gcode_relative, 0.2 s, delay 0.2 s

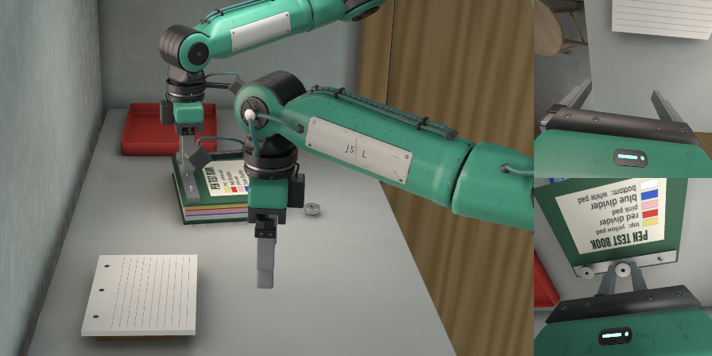R 702 -81 71, 0 0 -100, -23 97 0, 27. L 540 357 122, 0 0 -100, 0 -100 0, 110. Base. Camera 509 1388 668, 3 -92 -39, -100 -4 3

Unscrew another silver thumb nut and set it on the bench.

T1 G91 G1 X-2.8 Y-1.3 Z16.9 A0.0 B-0.4 C-6.4 S18.6
